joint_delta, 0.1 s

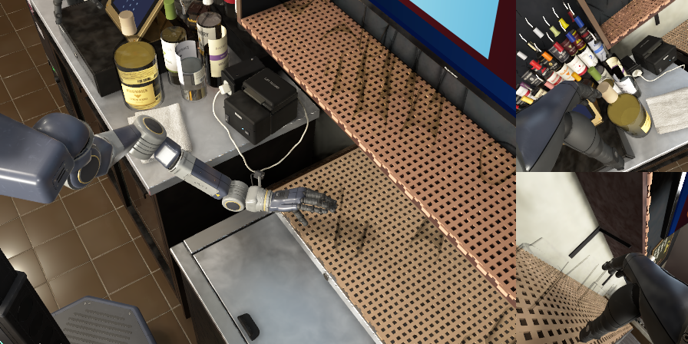R joints 15 53 115 55 -65 39 -11, 340 -733 940, -7 -81 -58, 15 -58 80, 96, tips 15 -13 123, 22 105 125, 4 106 126, -13 107 122, -27 101 104. L joints 11 90 -42 67 70 -91 4, 576 -7 1324, -1 -12 -99, -69 72 -8, 96, tips 15 12 123, 21 -106 124, 4 -106 125, -13 -107 122, -28 -104 102. Torso joints 706. Camera -581 -789 2258, 61 15 -78, 23 -97 -1

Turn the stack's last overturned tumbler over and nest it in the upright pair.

R490511518506532482611500t499499500i500501500m500500500r500500500l499503498 L500498499502499501500500 T501
